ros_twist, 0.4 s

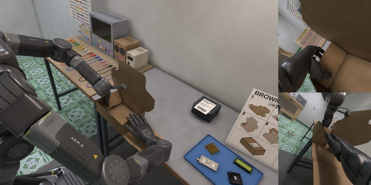R 428 -249 797, 13 52 -84, 19 82 54, 29, tips 55 104 75, 27 143 97, 5 153 102, -17 147 96, -40 123 84. L 447 19 854, 7 8 -99, -55 -83 -11, 56, tips 15 -6 124, 24 -93 125, 6 -63 125, -10 -40 66, -22 -39 60. Base. Camera -13 -678 1555, 57 55 -61, 72 -69 6

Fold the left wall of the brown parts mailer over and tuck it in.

right_twist: {linear: {x: 0.000, y: 0.000, z: 0.000}, angular: {x: 0.00, y: 0.00, z: 0.00}}
right_gripper: {position: 0.014}
right_thumb: {thumb_x: 0.000, thumb_y: 0.000, thumb_z: 0.000}
right_index: {index_x: 0.000, index_y: 0.000, index_z: 0.000}
right_middle: {middle_x: 0.000, middle_y: 0.000, middle_z: 0.000}
right_ring: {ring_x: -0.002, ring_y: -0.005, ring_z: 0.000}
right_little: {little_x: 0.000, little_y: 0.000, little_z: 0.000}
left_twist: {linear: {x: 0.003, y: 0.010, z: -0.003}, angular: {x: -0.36, y: 0.05, z: 0.00}}
left_gripper: {position: 0.051}
left_thumb: {thumb_x: 0.000, thumb_y: 0.000, thumb_z: 0.000}
left_index: {index_x: 0.000, index_y: 0.000, index_z: 0.000}
left_middle: {middle_x: 0.000, middle_y: 0.014, middle_z: 0.001}
left_ring: {ring_x: 0.000, ring_y: 0.000, ring_z: 0.000}
left_little: {little_x: 0.000, little_y: 0.000, little_z: 0.000}
cmd_vel: {linear: {x: 0.000, y: 0.000}, angular: {z: 0.000}}
